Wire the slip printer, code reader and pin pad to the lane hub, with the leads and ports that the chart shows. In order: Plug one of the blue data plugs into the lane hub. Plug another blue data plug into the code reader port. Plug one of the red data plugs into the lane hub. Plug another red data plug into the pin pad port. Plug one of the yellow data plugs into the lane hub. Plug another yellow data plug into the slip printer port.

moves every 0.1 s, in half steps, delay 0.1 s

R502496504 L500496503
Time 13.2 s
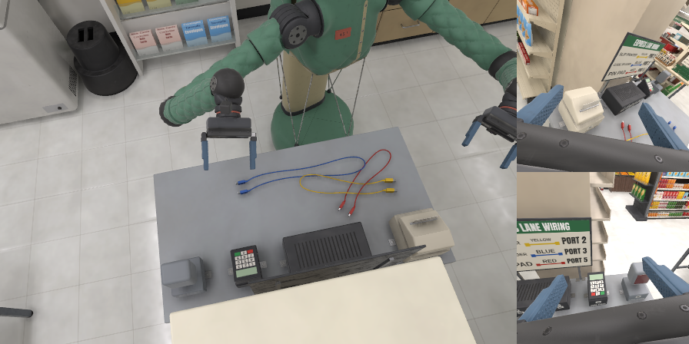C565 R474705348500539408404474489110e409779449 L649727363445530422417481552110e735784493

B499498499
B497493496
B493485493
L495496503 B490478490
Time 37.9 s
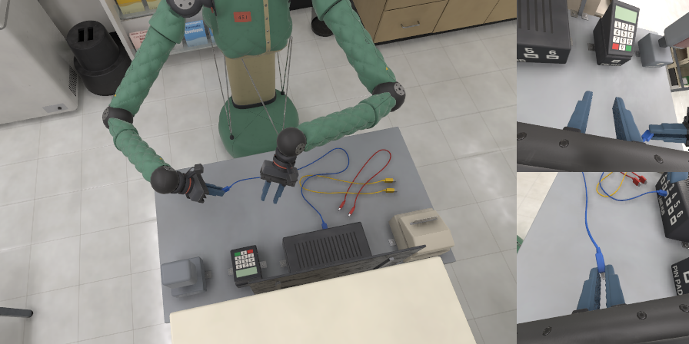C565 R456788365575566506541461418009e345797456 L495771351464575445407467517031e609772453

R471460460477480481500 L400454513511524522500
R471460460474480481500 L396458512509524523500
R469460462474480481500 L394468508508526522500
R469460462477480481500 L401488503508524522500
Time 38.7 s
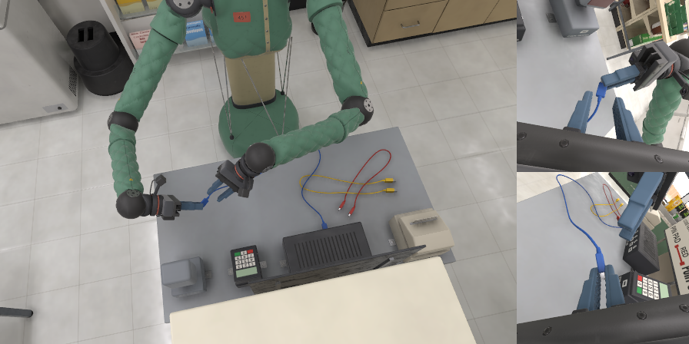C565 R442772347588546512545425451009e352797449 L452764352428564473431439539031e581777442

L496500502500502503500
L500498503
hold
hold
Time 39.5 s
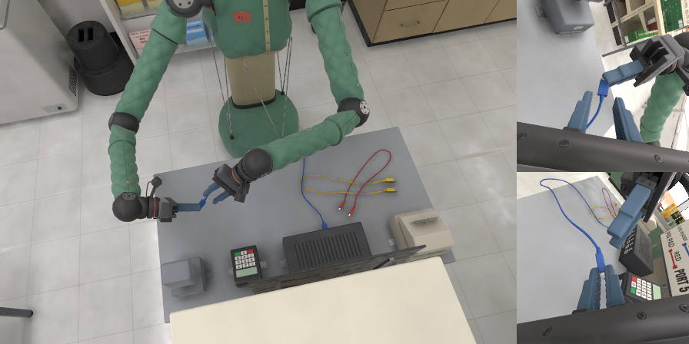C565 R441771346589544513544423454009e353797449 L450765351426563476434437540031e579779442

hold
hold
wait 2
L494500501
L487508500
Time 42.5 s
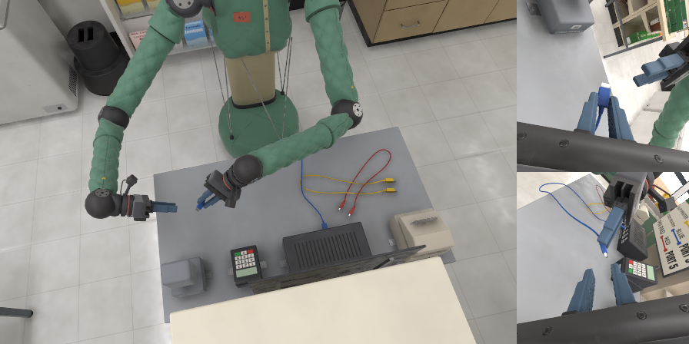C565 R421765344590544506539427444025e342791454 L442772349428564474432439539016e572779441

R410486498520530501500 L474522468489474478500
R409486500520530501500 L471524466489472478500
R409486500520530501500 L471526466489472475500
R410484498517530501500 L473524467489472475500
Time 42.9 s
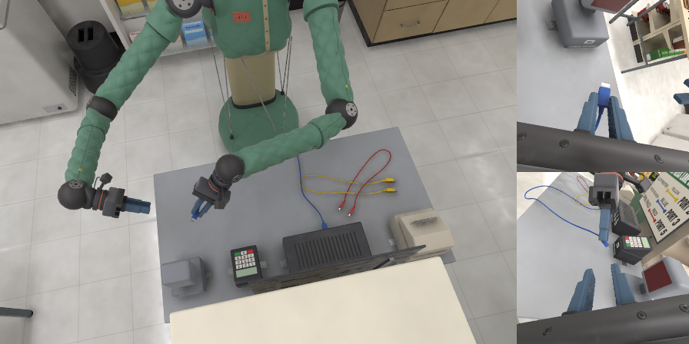C565 R401763343589544492524438426025e331787463 L436778341444572458417452529016e565773437

R412486500517530501500 L473524467489472475500
R409486500520530501500 L473526467489472475500
R416488501518528500500 L473524470489472475500
R428488500516524500500 L474522468489472475500
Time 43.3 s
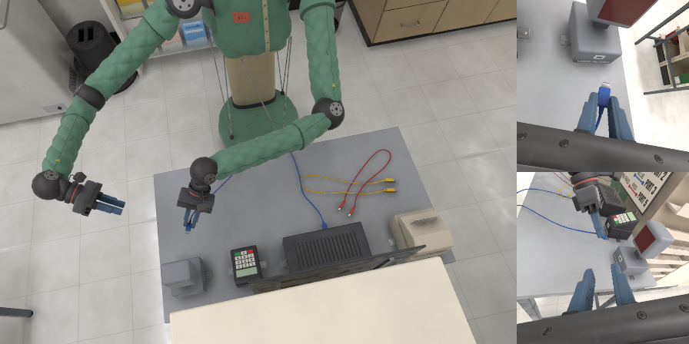C565 R380761343586547479506450414025e320780472 L430784333469576443405471513016e552766433

R449490502512518502500 L474526468491472477500
R467492502507512501500 L478530466491474477500e399446494
R487494503 L491538467489474478500e404434493
L503540466491476480500e405456505
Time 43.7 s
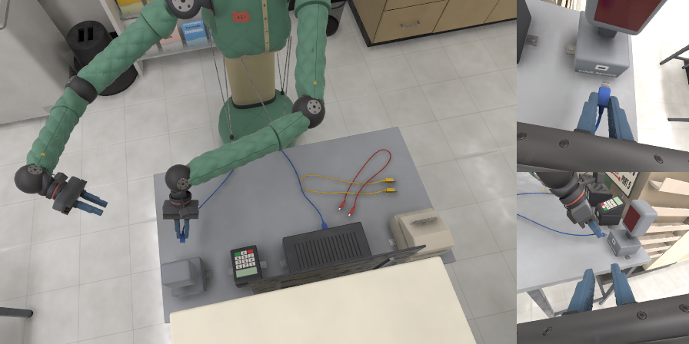C565 R368759342582549471493458409025e315775477 L424791326495575434401489495016e534758431

R503496503 L508536475494482485500e414484509
L507522485495490491500e440490510
Le458498507
Re516514484 L503498503
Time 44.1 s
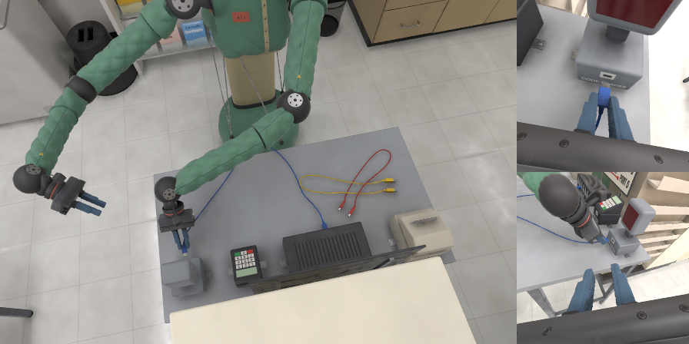C565 R367759342582549471493458409025e315775477 L424800319513571430402500482016e522750431

hold
hold
hold
hold
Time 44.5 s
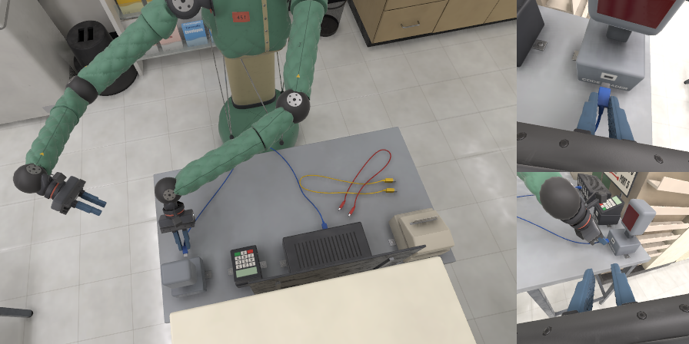C565 R367759342582549471493458409025e315776477 L425800319513571430402500482016e522750431

hold
L501496506
hold
hold
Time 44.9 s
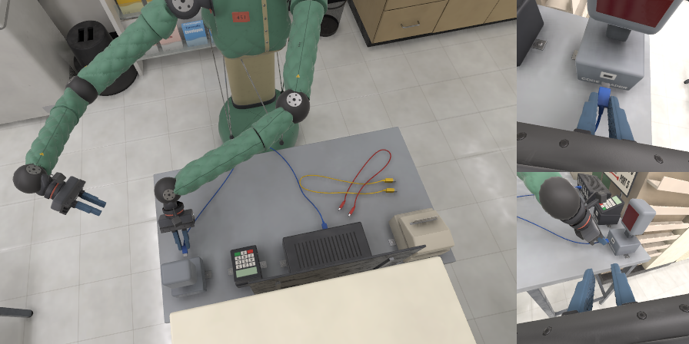C565 R367759342582549471493458409025e315776477 L424800319513571430402500482016e522750431

hold
L501498496498498499500
L502498488496498499500
L503498487
L505496488
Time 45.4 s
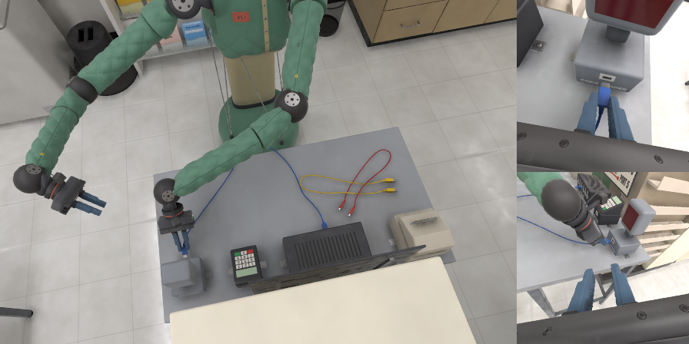C565 R367759342582549471493458409025e315776477 L424800318514570430402500481016e520750431

L505496491
L505496491
L505496491
L506496487
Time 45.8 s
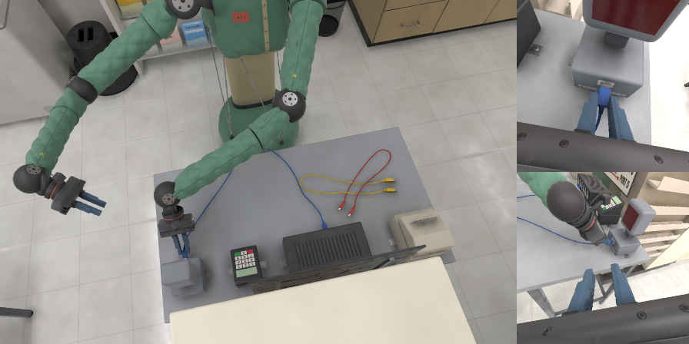C565 R367759342582549471493458409025e315776477 L424800315514570430402500481016e518750432

L506496484
L507496485
L505496491
hold
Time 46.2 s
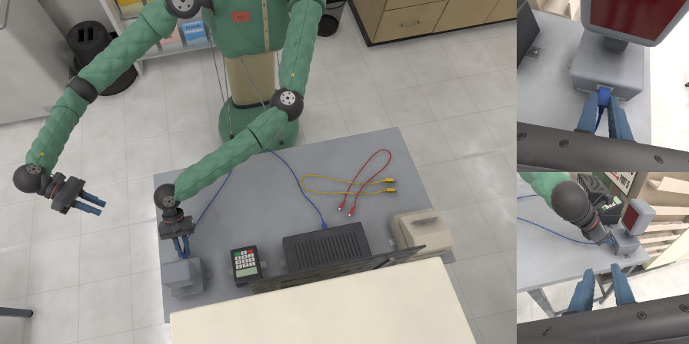C565 R367759342582549471493458409025e315776477 L425800313514570430402500481016e516750432

L504496495
L504496498
L503496503
L502496504
hold
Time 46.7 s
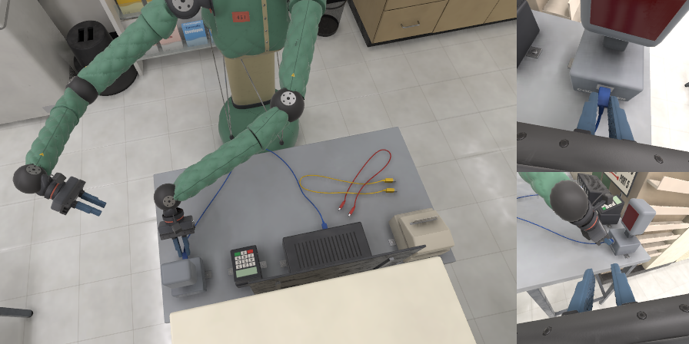C565 R367759342582549471493458409025e315776477 L425800313514570430402500481016e517750432

hold
L502496504500500500511
hold
hold
hold
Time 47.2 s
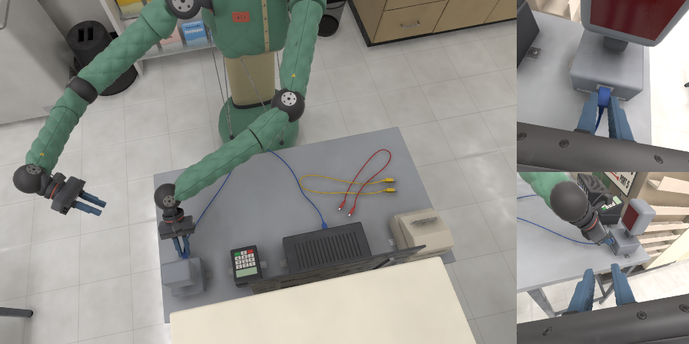C565 R367759342582549471493458409025e315776477 L425800313514569429402500481019e517750432

hold
hold
R508496506502502501500 L501490508
R518496510506504499500 L500482518
R536494517508508496500 L508472530
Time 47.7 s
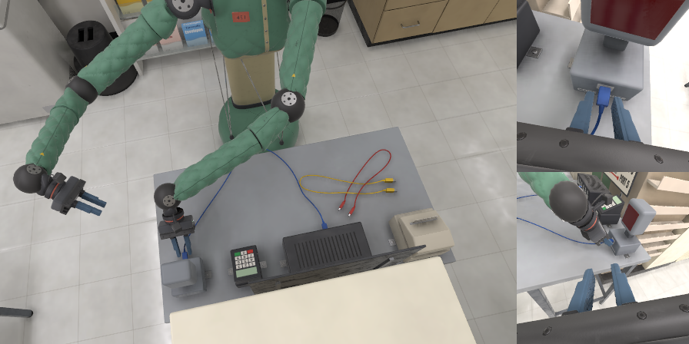C565 R368759342582550471493459409025e315775477 L425800314514569429402500481027e518750432

R558494527515512494500 L525466539504504498500
R576494534521516494500 L552470538510508498500
R589494537522518492500 L584482533514512499500
R593494538523520491500 L603494529515514497497
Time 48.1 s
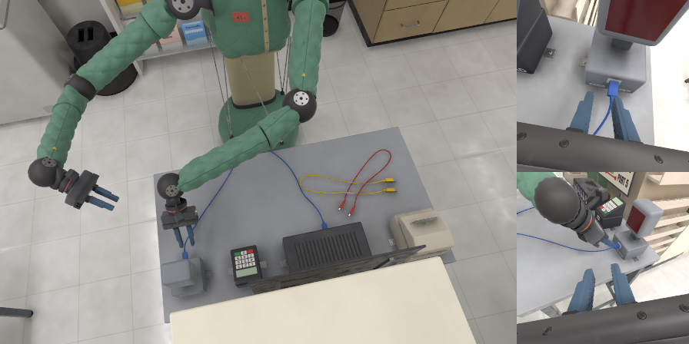C565 R379759347581550469483470406025e313775481 L430794321512571431401502484027e530748429

R593492541526520490500 L609498525518516497500
R589494540525518492500 L603498526519516495500
R592496540525520492500 L606498526519516495500
R590494539525520492500 L605498527518516497500
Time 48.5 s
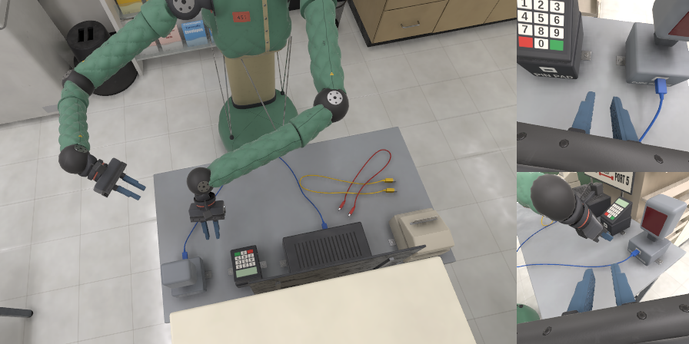C565 R400758355579551467468489406025e311774483 L452794327507579439400506496024e556747429

R593494541526520490500e515514482 L610498527518516497500
R593494541525520489500 L608496527518516497500
R592494540523518491500 L606496529518516497500
R592494540525518492500 L609496528518516497500
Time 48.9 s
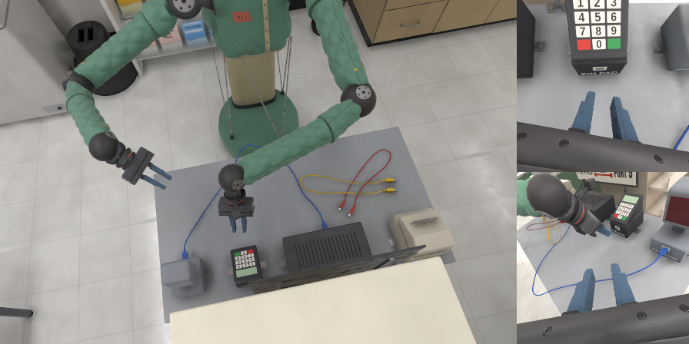C565 R420758363577553465453510412025e312773481 L475794332502586449401508509024e578747433

R592494540526520490500 L608498527518514497500
R593494541526520490500 L608496527518514497500
R590494541525520492500 L606496529518516497500
R593494541525520492500 L608496527518516497500
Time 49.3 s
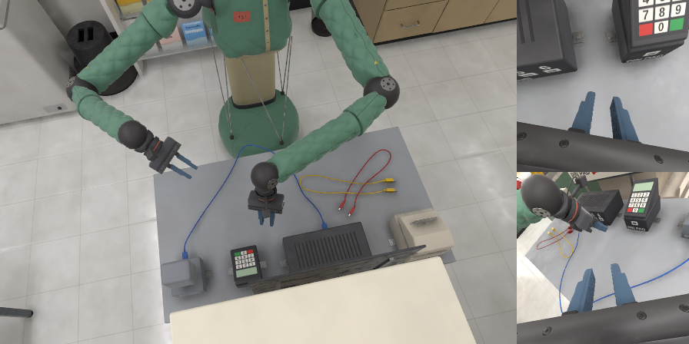C565 R440758372576555464442529424025e317775474 L498793338499592461403508521024e598746440

R593494541525520492500 L605496527518516497500
R592496540525520492500 L606494529517516496500
R592496540526518490500 L606494529517516496500
R593494541526518490500 L606494529518514497500
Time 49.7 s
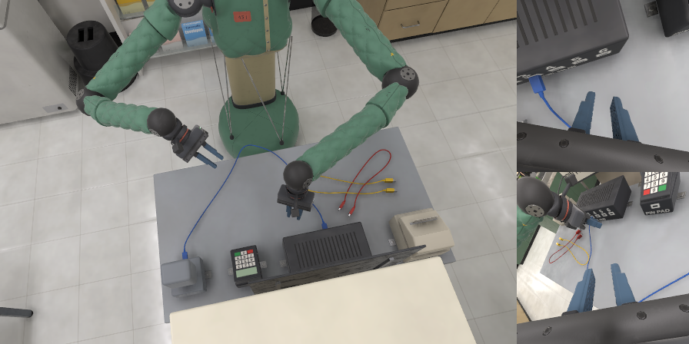C565 R461757380573557463434546441025e327781464 L522793344498596473406507534024e614745448

R595496542525520492500 L606494529518514497500
R593496541525520492500 L606496529518516497500
R592494540525520492500 L606494529517516496500
R589494540523520491500 L598502526517514496500
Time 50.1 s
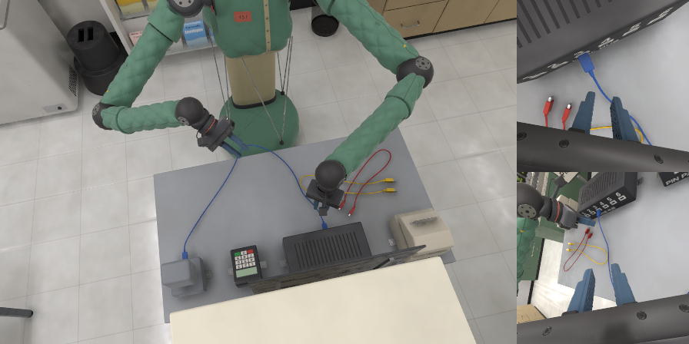C565 R481757388572560463430560461025e342787452 L545793350498599487411504546024e626743456

R581494536522518492500 L573520522515514497500
R564496530518514494500 L544530513513510497500
R542496519511508496500 L519528508508506496500
R521496512505504497500 L505520504504504498500
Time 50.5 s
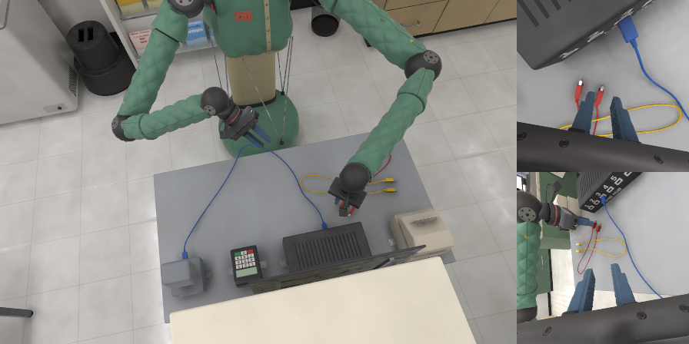C565 R499756396570562464430569482025e360793442 L561797354499600498416500555024e632743461

hold
L497498503
hold
R500498503
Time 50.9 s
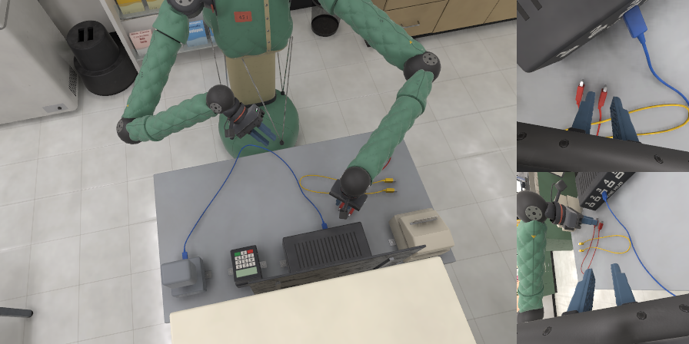C565 R501756397570562464431570485025e363794440 L562800354500600500417500556024e632744461

hold
hold
L498498499
R500498503
hold
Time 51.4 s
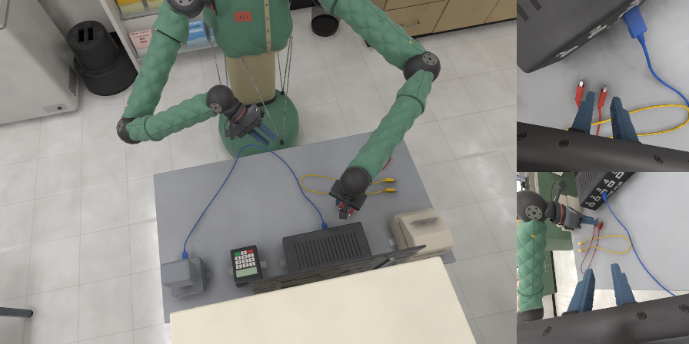C565 R501756397570562464431570485025e363794440 L562800354500600500417500556024e632744461

hold
hold
L500506503
L499518502
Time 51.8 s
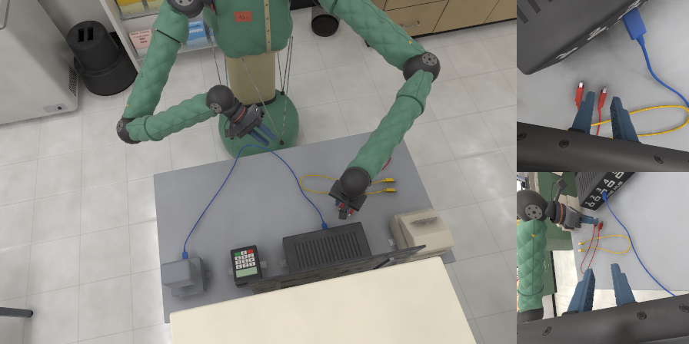C565 R501757397570562464431570485025e363794440 L562800354500600500417500556024e631744461

L497528503500502500500
L497530503
L497526503500502500500
L497520503
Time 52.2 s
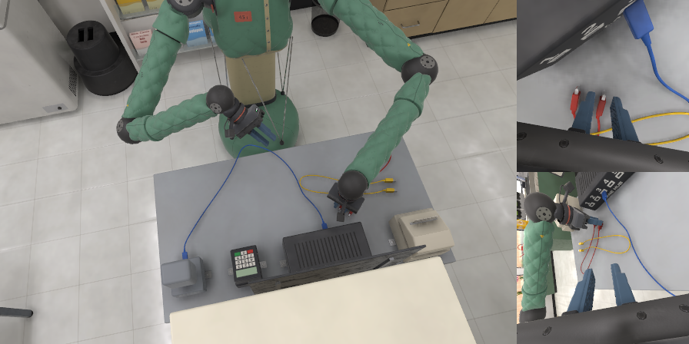C565 R501757397570562464431570485025e363794440 L561807354500600500418500557024e631747461

L499512502
hold
hold
L500496503498502499476
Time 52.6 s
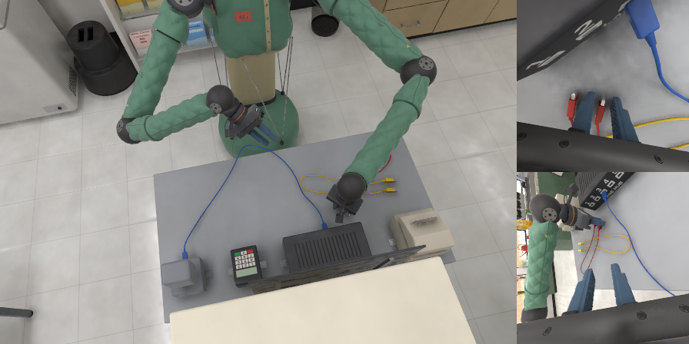C565 R501757397570562464431570485025e363794440 L561809354500600500418500558024e630749461

hold
L500496503500500500500
hold
hold
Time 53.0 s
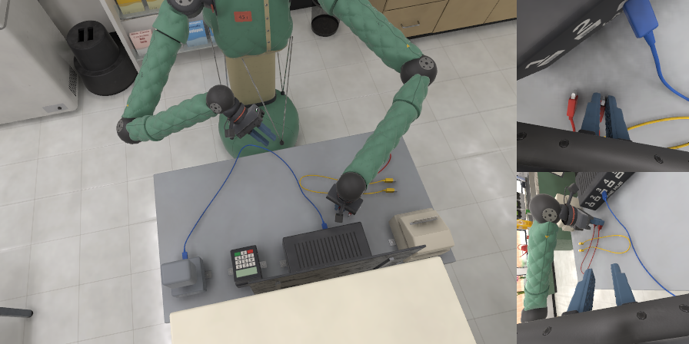C565 R501757397570562464431570485025e363794440 L561809354500600500419500558009e631748461

hold
L499494502
R502498501 L500484503
R503498503 L500472503e491488490
R508498506 L495462509502494504500
R512498507502502501500 L490454518504488508500
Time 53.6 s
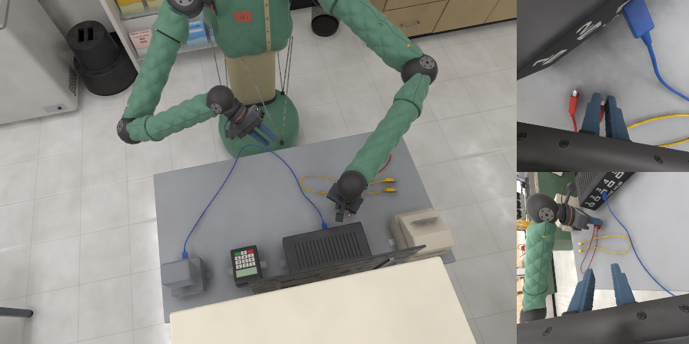C565 R502757397570562464431570485025e363794440 L561807354500600500419500558009e631747461

R518500507503502500500 L484458528507480514500
R522502508501502498506 L478468536509474518500
R525504510501502498500 L477474538509474520500
R528502510503502500500 L477474538511474522500
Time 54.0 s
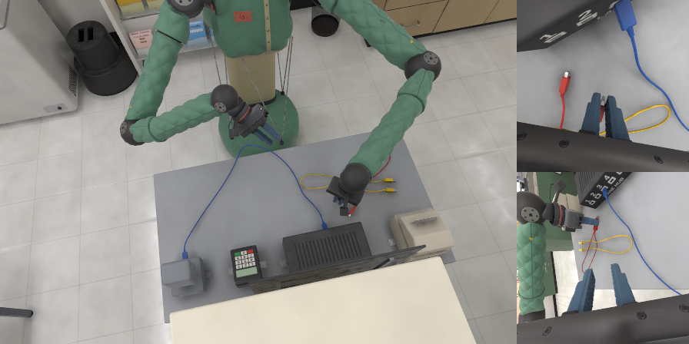C565 R505757398570562464431571486025e367796439 L558799359491600503412490546009e634746463

R532502511 L475474539512472520500
R537504512503502500500 L475474539510472519500
R538506514504502498500 L477470538509472520500
R537506512504502498500 L475472536509472520500
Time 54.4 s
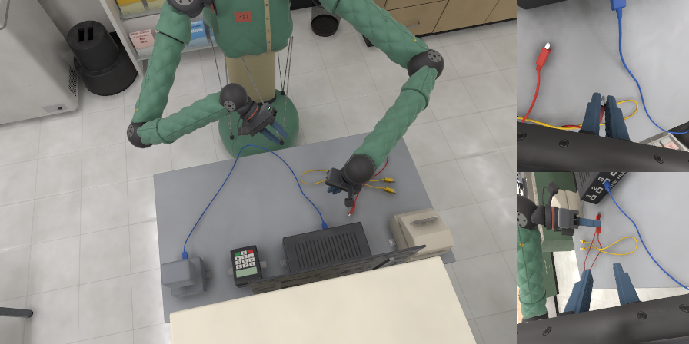C565 R512759400570562465431571489031e374798436 L553793367475597507407474525009e638749468

R536508507 L475474536510472519500
R536512501501502498500 L475472536509472520500
R533516498501502498500 L475472536509474520500
R528518495501502498500 L475470536509474520500
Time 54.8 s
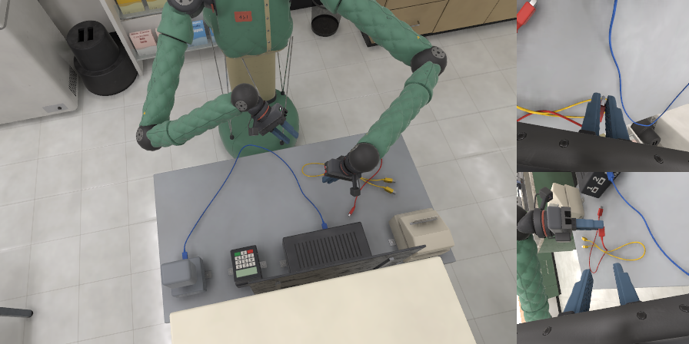C565 R521761401570563465431572491031e382800435 L547788375459591506409459503009e643752474

R523518491 L473470535509472520500
R520518491 L475472534510472519500
R516514493500502500500 L475472534510474519500
R512512495 L475470534509472520500
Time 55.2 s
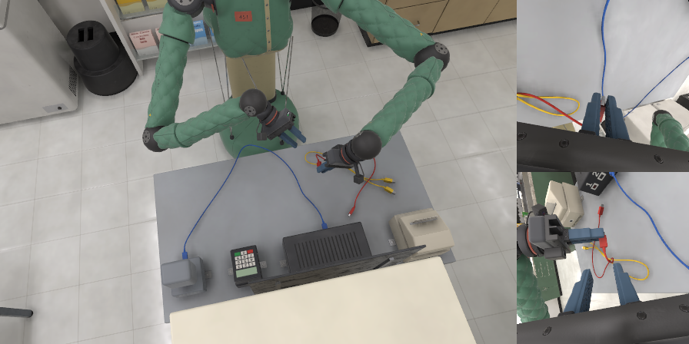C565 R527766399570562465432572493031e387803435 L542782382445584502418446481009e648755481

R509508495 L478472533509474520500
R507506498501500498500 L480476527507478516500
R504504498 L485482518505484512500
L490488512504490508500
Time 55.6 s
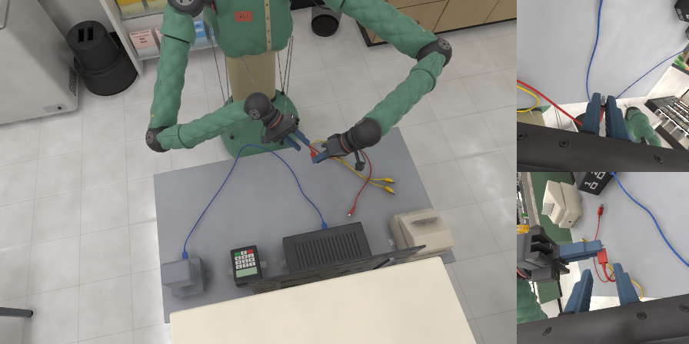C565 R530769398570562465432573494031e389804435 L538777389434575495431438462009e653757488

R500498500 L494492508
hold
hold
hold
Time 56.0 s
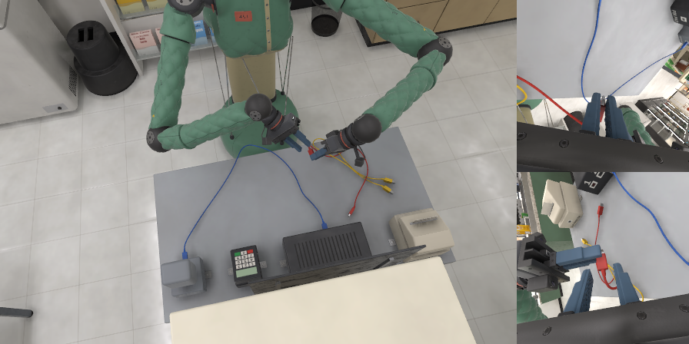C565 R530769397570562465432573494031e389805435 L537776390432573494436436458009e654757489

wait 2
R495496503
L496496502
R496496502
hold
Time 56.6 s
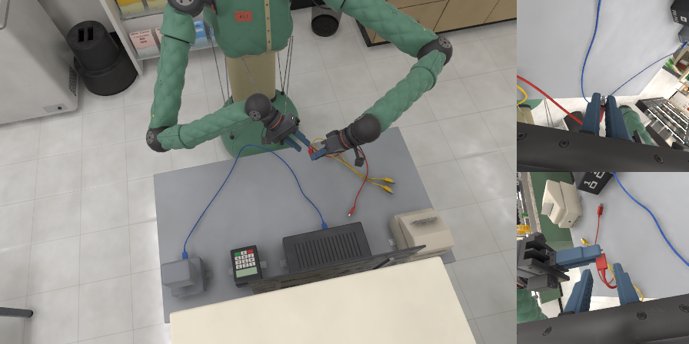C565 R530769398570562465432573494031e389805435 L537775390432573494436436458009e654757489

hold
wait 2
R504502501
R513506497502502501500
R518510494
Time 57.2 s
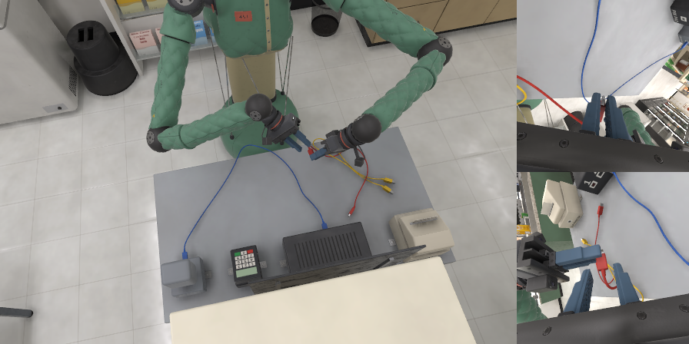C565 R531770397570563465432573494031e389805435 L537775390432573494436436459009e654757489

R519514493
R516514493
R509508495
R504504498
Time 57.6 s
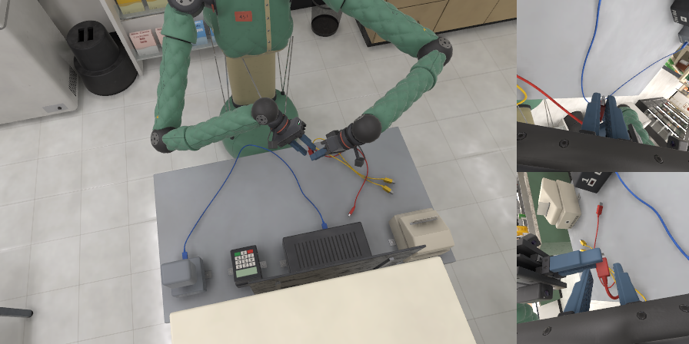C565 R535773395569563465431572495031e393806435 L537775390432573494436436458009e654757489

hold
hold
R497496500500500500469
hold
